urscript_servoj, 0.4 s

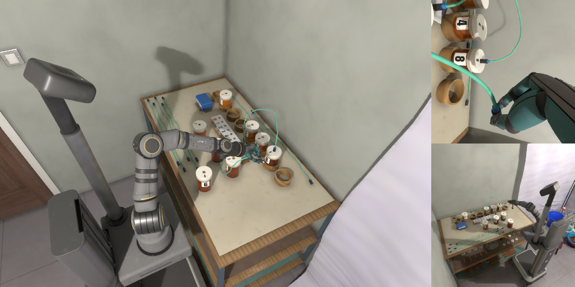R joints -73 38 -65 107 -16 0 6, 593 101 238, 44 -53 -72, 85 50 15, 2, tips 10 27 104, 14 47 106, 5 38 53. Torso joints 566. Base. Camera 67 -523 1187, 30 61 -73, 90 -44 0
servoj([-1.2801, 0.6711, -1.1358, 1.8741, -0.2812, 0.0019, 0.1060])
rq_move(247)
set_thumb([0.010, 0.027, 0.104])
set_index([0.014, 0.047, 0.106])
set_middle([0.005, 0.038, 0.053])
set_torso([0.566])
set_base([0.000, 0.000, 0.0000])

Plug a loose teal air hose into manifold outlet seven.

servoj([-1.6686, 0.7718, -1.5088, 1.8735, -0.1822, 0.4183, 0.2860])
rq_move(255)
set_thumb([0.016, 0.053, 0.093])
set_index([0.019, 0.021, 0.092])
set_base([0.000, 0.000, 0.0001])
